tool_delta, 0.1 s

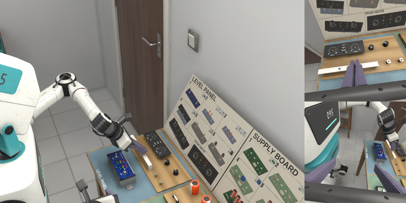R -226 877 705, -30 61 73, 93 0 38, 128. L -60 1002 1062, 57 78 26, 42 0 -91, 4. Camera 1056, -1 58 82, 100 2 0

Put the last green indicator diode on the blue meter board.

R500500500 L503500495500500500502
